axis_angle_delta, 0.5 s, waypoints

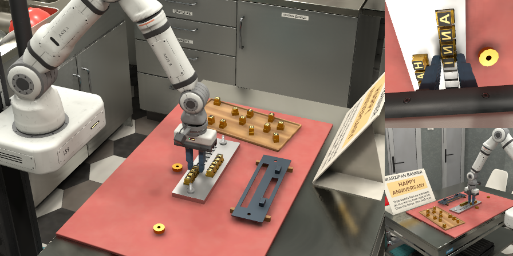R 527 76 920, 1 0 -100, -100 -4 -1, 23. Base. Camera 1153 -1273 1982, -36 77 -53, 91 41 -2

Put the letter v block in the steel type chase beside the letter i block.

position: 0.1 0.2 1.5; rotation: 0.02 0.01 -1.00 0.7
